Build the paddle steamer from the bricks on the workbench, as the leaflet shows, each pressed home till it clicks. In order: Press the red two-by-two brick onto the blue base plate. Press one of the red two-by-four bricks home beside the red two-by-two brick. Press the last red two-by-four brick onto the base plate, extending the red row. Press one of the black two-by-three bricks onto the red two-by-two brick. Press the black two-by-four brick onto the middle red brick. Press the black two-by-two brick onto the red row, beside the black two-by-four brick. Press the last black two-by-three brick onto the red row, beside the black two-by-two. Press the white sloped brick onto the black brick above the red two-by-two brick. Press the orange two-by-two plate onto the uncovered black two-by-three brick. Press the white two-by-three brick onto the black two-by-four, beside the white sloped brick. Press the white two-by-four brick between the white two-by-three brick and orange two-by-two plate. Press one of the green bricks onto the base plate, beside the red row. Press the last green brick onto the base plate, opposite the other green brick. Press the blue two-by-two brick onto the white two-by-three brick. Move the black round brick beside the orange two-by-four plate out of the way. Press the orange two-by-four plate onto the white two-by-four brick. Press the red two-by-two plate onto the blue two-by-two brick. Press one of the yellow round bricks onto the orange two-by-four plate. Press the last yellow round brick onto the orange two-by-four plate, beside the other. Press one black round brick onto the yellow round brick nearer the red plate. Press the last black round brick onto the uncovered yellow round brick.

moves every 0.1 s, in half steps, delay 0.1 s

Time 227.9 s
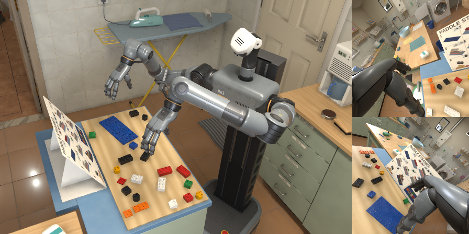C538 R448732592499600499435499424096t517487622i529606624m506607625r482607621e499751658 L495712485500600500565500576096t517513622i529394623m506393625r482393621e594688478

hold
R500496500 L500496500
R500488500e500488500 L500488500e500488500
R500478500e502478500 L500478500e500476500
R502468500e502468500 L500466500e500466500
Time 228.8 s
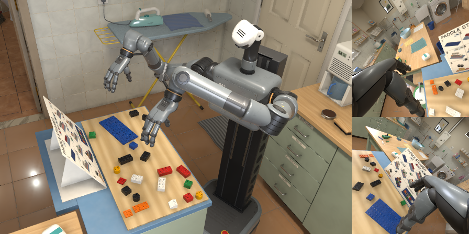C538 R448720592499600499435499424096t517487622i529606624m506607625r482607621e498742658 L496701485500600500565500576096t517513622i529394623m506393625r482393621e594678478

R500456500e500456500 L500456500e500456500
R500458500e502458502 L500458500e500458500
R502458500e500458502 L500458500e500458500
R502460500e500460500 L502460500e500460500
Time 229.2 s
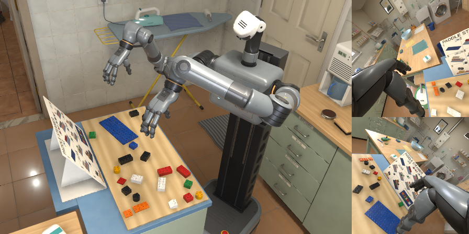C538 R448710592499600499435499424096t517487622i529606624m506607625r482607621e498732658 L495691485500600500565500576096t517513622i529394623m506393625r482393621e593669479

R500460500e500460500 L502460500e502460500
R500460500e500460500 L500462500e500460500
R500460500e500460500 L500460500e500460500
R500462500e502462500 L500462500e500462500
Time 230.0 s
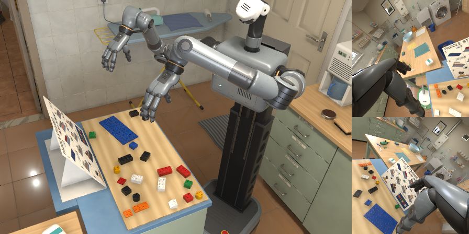C538 R448693592499600499435499424096t517487622i529606624m506607625r482607621e498714658 L495673485500600500565500576096t517513622i529394623m506393625r482393621e594651479

R500460500e500458502 L502460502e500460500
R500462502e500462500 L500462500e500462500
R500466500e502466500 L500466498e500464498
R500474500e508470500 L500474500e501466496
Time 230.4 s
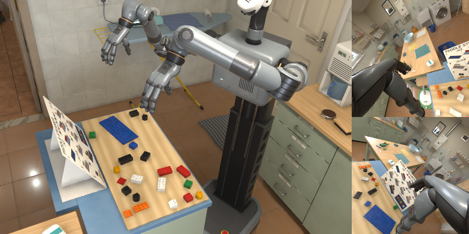C538 R448685592499600499435499424096t517487622i529606624m506607625r482607621e498706658 L495665485500600500565500576096t517513622i529394623m506393625r482393621e594643479

R500486500e507480503 L500486500
hold
hold
hold
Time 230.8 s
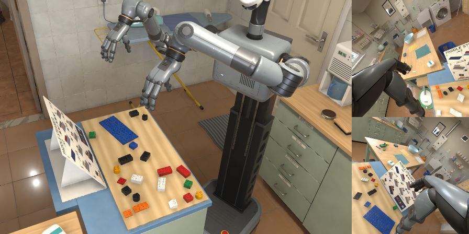C538 R448682592499600499435499424096t517487622i529606623m506607625r482607621e499701659 L496663485500600500565500576096t517513622i529394623m506393625r482393621e594638478

R500498500
hold
B500500503
B500500515
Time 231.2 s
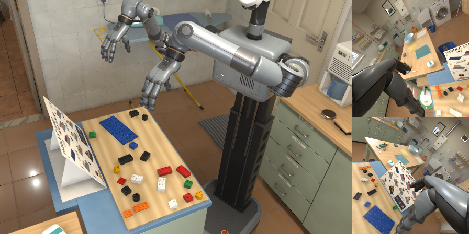C538 R447682592499600499435499424096t517487622i529606623m506607625r482607621e499701659 L495663485500600500565500576096t517513622i529394623m506393625r482393621e594638478

B500500533
R501498496 L503498495 B500500551
R504498491 B500500562
L507500492 B500500567
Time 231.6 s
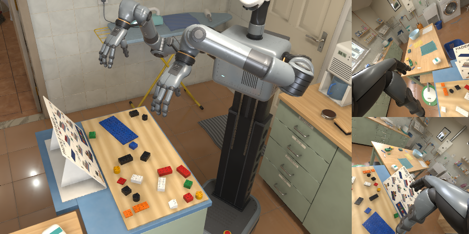C538 R448682576499600499443499418096t517487622i529606623m506607625r482607621e493701650 L507662475500600500556500583096t517513622i529394623m506393625r482393621e603638478

L505500497 B500500567
B500500562
B500500552
B500500537
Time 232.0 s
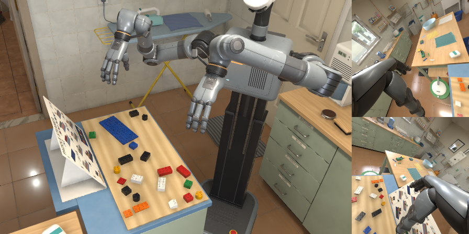C538 R454682546499600499460499408096t517487622i529606623m506607625r482607621e484701628 L532662458500600500539500592096t517513622i529394623m506393625r482393621e625638481

B500500519
R497500503 L497500503
R497500505 L495500503
hold
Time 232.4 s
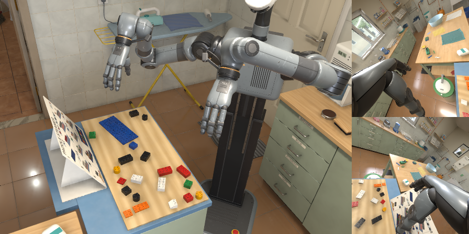C538 R457682539499600499465499406096t517487622i529606623m506607625r482607621e481701619 L539663455500600500534500594096t517513622i529394623m506393625r482393621e633638483

hold
hold
hold
hold
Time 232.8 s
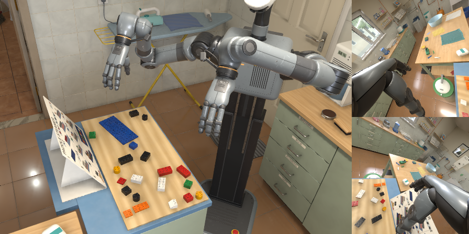C538 R456682540499600499464499407096t517487622i529606623m506607625r482607621e481701620 L538662455500600500534500594096t517513622i529394623m506393625r482393621e633638483

hold
hold
hold
Rr500498500
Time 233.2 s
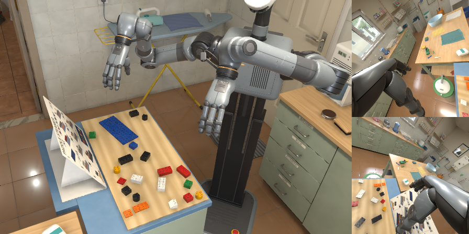C538 R456682540499600499464499407096t517487622i529606623m506607625r482607621e481701620 L538662455500600500534500594096t517513622i529394623m506393625r482393621e633638483

Rr502475501
Rr505446485
Rr505441460
Rr502460446
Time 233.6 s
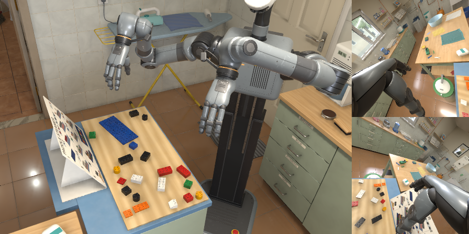C538 R456682540499600499464499407096t517487622i529606623m506607625r486566615e481701620 L538662455500600500534500594096t517513622i529394623m506393625r482393621e633638483

Rr501485464
hold
Rr500500495
Rt500503501i500497501m500497500
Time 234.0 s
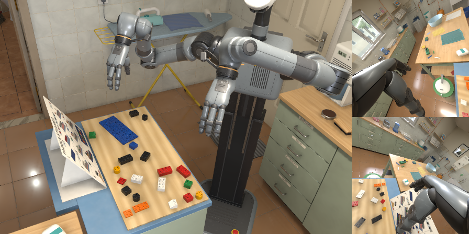C538 R456682540499600499464499407096t517487622i529606623m506607625r487539570e481701620 L538662455500600500534500594096t517513622i529394623m506393625r482393621e633638483

R502506500t500508502i499492501m500491500e502498510
R504514499t500512502i499489501m500488500e506496519
R511526493500496500500t500510501i499488500m500488500e510494526
R519536485500492500500t500511500i499489500m500488500
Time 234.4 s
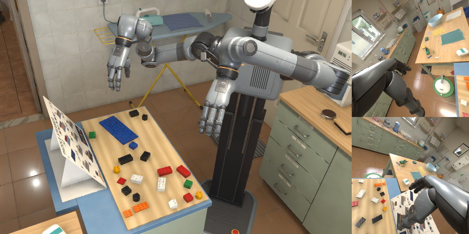C538 R457684539499600499465499406084t517497624i528596625m506597625r487540567e482701622 L538662455500600500534500594096t517513622i529394623m506393625r482393621e633638483

R532550477500488500500t500510500i499488500m500488500
R544560468500486500500t500510500i500495500m500489500
R556568459500482500500t500504500i500496500m500495500
R565570453498478500500t500503500i500497500m500497500
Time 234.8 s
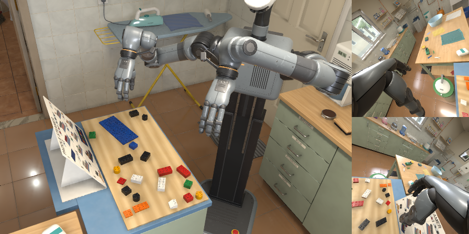C538 R464696534499600500474500404059t517508624i527585625m506583625r487540567e485704625 L538662455500600500534500594096t517513622i529394623m506393625r482393621e633638483

R567568452498476498500t500502500
R567568452500478498500t500503500
R567570452500478500500t500499500
R567570450498476500500t500505500i500496500m500496500r500500499e506520482
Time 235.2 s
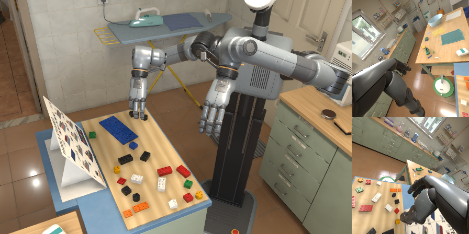C538 R479711523500600500490500400054t517511624i527582625m506581625r487540567e488707625 L538662455500600500534500594096t517513622i529394623m506393625r482393621e633638483

R569568450498476498500t500501500i500499500m500499500e505524476
R569568450500476498500t500504500i500498500m500498500e498516474
R567570452500476500500t500500499i500501500m500502500
R567570452498478500500i500501500r500500501
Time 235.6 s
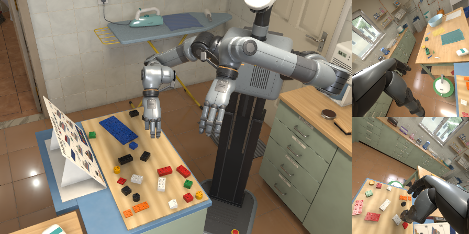C538 R493726512500600500508500400050t517513624i527580625m506579625r487540566e488710620 L538662455500600500534500594096t517513622i529394623m506393625r482393621e633638483

R567568450498478500500
R567568450498476500500
R567570450500476498500
R567570450500478498500
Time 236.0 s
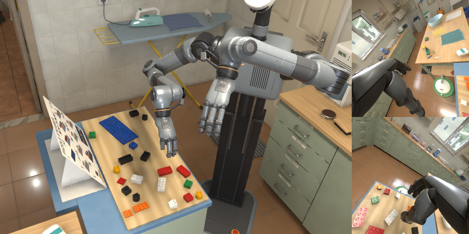C538 R508741502500600500525500403052t517513623i527580625m506581625r487540567e487714612 L538662455500600500534500594096t517513622i529394623m506393625r482393621e633638483

R565568451498478500500
R563568451498478500500
R558570456500480500500
R551568462500482500500
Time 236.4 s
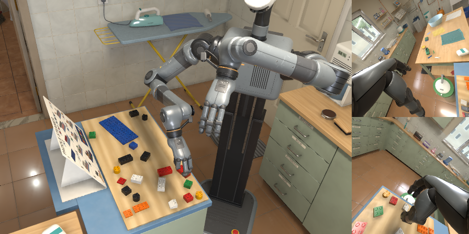C538 R522757491500600500541500409052t517513623i527581625m506581625r487540567e489720600 L538662455500600500534500594096t517513622i529394623m506393625r482393621e633638483

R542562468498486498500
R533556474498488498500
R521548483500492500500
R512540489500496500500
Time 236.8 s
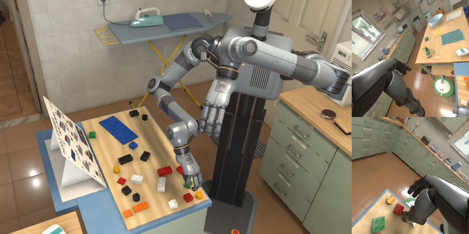C538 R530770485500600500550500414052t517513623i527581625m506581625r487540567e494724591 L538662455500600500534500594096t517513622i529394623m506393625r482393621e633638483

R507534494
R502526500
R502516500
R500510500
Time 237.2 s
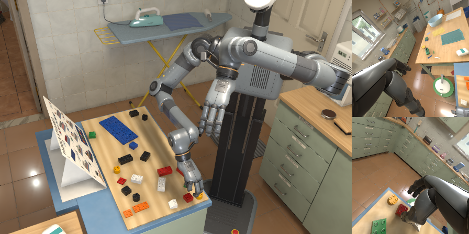C538 R532776484500600500551500414052t517513623i527581625m506581625r487540567e496726589 L538662455500600500534500594096t517513622i529394623m506393625r482393621e633638483

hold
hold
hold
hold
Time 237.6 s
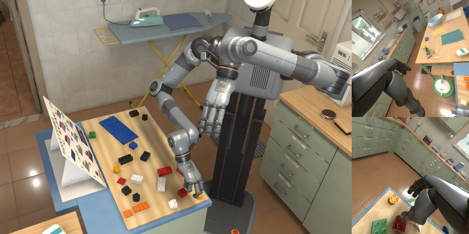C538 R532777484500600500551500414052t517513623i527581625m506581625r487540567e496726589 L538662455500600500534500594096t517513622i529394623m506393625r482393621e633638483

hold
hold
R491500506500496500500
R480500513500492500500
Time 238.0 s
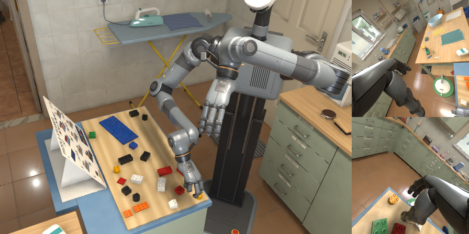C538 R531777484500600500551500414052t517513623i527581625m506581625r487540567e496726589 L538662455500600500534500594096t517513622i529394623m506393625r482393621e633638483

R469500519500488500500e484486518
R462504525500486500500
R466514522500488500500
R476522513500492500500
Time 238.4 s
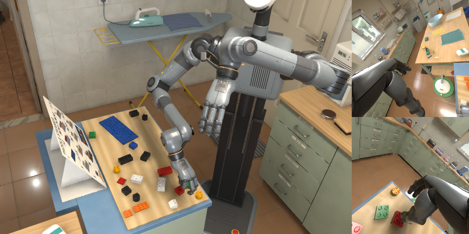C538 R525778488500600500559500419052t517513623i527581625m506581625r487540567e493723593 L538662455500600500534500594096t517513622i529394623m506393625r482393621e633638483

R489520507
R497514503
hold
hold
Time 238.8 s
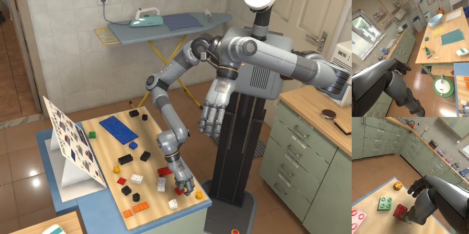C538 R522782490500600500561500421052t517513623i527581625m506581625r487540567e491722594 L538662455500600500534500594096t517513622i529394623m506393625r482393621e633638483

R500500500
hold
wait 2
R495510507500498500500
R490520512500496500500
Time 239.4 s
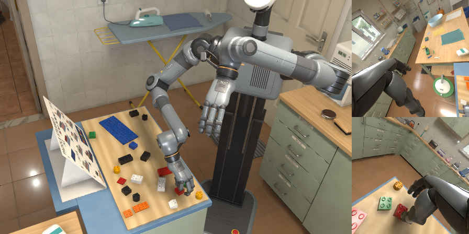C538 R522782489500600500561500421052t517513623i527581625m506581625r487540567e492722594 L538662455500600500534500594096t517513622i529394623m506393625r482393621e633638483

R487530515500494500500
R488534511
R493528506500498500500
R498516502
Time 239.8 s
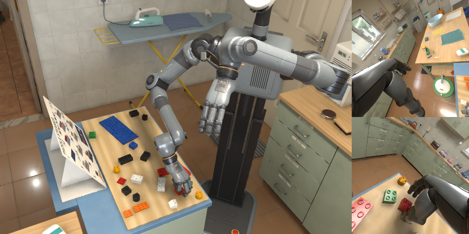C538 R520788492500600500563500423052t517513623i527581625m506581625r487540567e491722595 L538662455500600500534500594096t517513622i529394623m506393625r482393621e633638483

R500506500
hold
hold
hold
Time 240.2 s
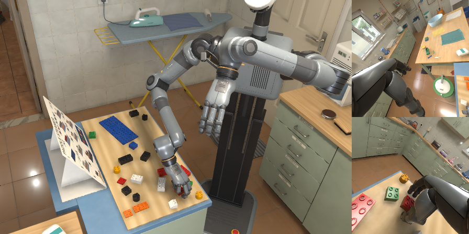C538 R519790492500600500563500423052t517513623i527581625m506581625r487540567e492722595 L538662455500600500534500594096t517513622i529394623m506393625r482393621e633638483

Rt500505501i500495500m500495500
hold
Rt500505500i500495500m500495500
Rt500504500i499495500m500495500
Rt500504500i499495500m500495500
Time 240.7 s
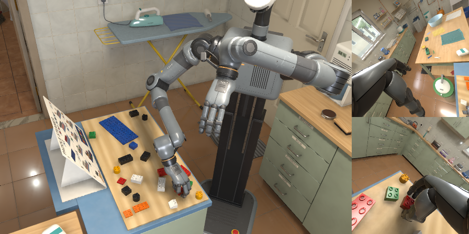C538 R519790492500600500563500423042t517518624i526575625m506576625r487540567e492722595 L538662455500600500534500594096t517513622i529394623m506393625r482393621e633638483

Rt500504500i499494500m500495500
Rt500504500i499494500m500495500
Rt500504500i499494500m500495500
Rt499504500i499494500m500495500
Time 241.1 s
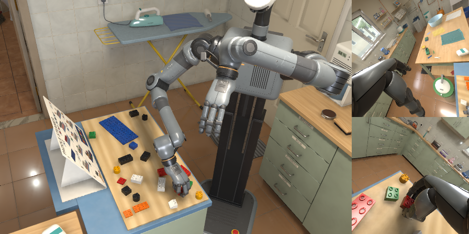C538 R519790492500600500563500423031t517522624i525568625m506570625r487540567e492722595 L538662455500600500534500594096t517513622i529394623m506393625r482393621e633638483

Rt499500500i500499500m500495500
Rt500507499i500496499m500497499r500500499
Rt502520495i499490497m500492497r500500497
Rt504532489i499485495m500488494
Rt504533488i499484494m500486493r500500497
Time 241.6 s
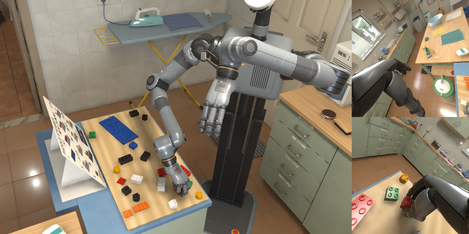C538 R519790492500600500563500423027t517523624i525566625m506567625r487540565e492722595 L538662455500600500534500594096t517513622i529394623m506393625r482393621e633638483

Rt504533488i498481494m500484493r500500497
R502496500r500500497
R500488500r500500497
R495474505500502500500r500500497
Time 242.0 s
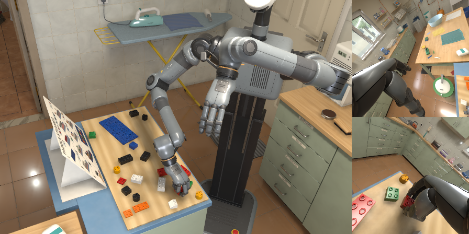C538 R520789492500600500563500423026t517525623i525566625m506567624r487540562e492722595 L538662455500600500534500594096t517513622i529394623m506393625r482393621e633638483

R489458515500506500500
R476456532500512500500r500501497
R460466552500520500500
R447480567500526500500
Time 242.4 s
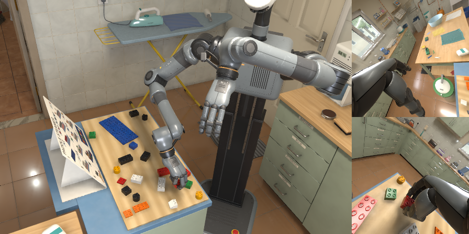C538 R516781497500600500558500419026t517525623i525566625m506567624r487541558e489720600 L538663455500600500534500594096t517513622i529394623m506393625r482393621e633638483

R439492575502530500500r500501499
R436498580502532500500
R434500582500532500500
R434502582500532500500e523466587
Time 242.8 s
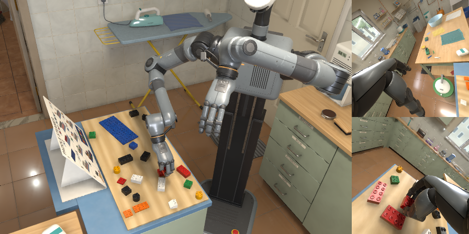C538 R503779513500600500539500408026t517525623i525566625m506567624r487542557e489713619 L538662455500600500534500594096t517513622i529394623m506393625r482393621e633638483

R434502582502532500500
R434502582502534500500
R434502582500534500500
R434502582500532500500
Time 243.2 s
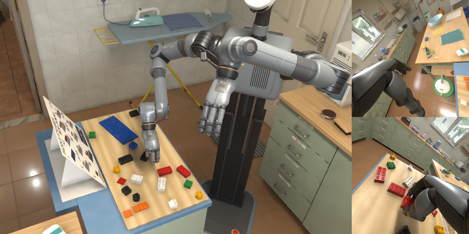C538 R488779531501600500515500401026t517525623i525566625m506567624r487542557e494705637 L538662455500600500534500594096t517513622i529394623m506393625r482393621e633638483

R432502583502532502500
R434502582502532502500
R434502582502532500500e545482545
R434500582502534500500e543486538
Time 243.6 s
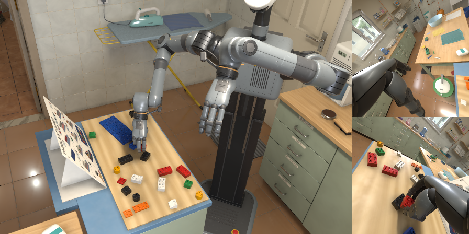C538 R474779549501600500491500400026t517525623i525566625m506566624r487542557e502697649 L538662455500600500534500594096t517513622i529394623m506393625r482393621e633638483

R434502582502534502500
R434502582500532502500
R434502582500532500500
R434500582502532500500
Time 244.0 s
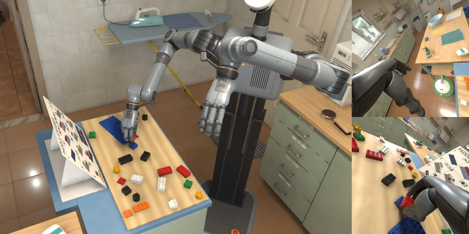C538 R461779565501600500470500405026t517525623i525566625m506566624r487542557e510694657 L538662455500600500534500594096t517513622i529394623m506393625r482393621e633638483

R434500582502532500500
R434502580500532502500
R434500580500532502500e536526504
R437500577502532500500e545548498
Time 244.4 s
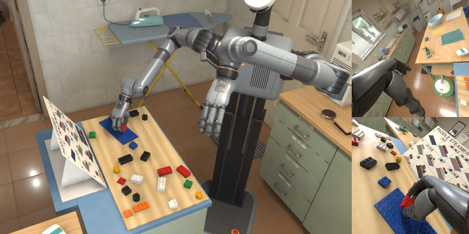C538 R445779585501600500445500416026t517524623i525566625m506566624r487542557e515691660 L538662455500600500534500594096t517513622i529394623m506393625r482393621e633638483

R444502572502530500500e532540495
R450502562502524500500e511520495
R460500550500518502500e502506498
R471508535500514502500
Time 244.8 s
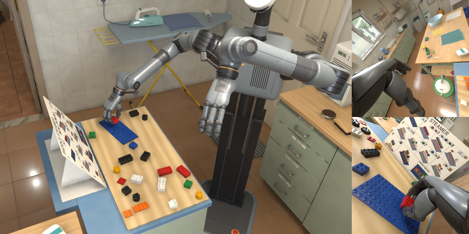C538 R433779600502600500430501429026t517524624i525566625m506566624r487542557e521698659 L538662455500600500534500594096t517513622i529394623m506393625r482393621e633638483

R482518522502510500500
R492522510
R498516502
R500510500500500502500
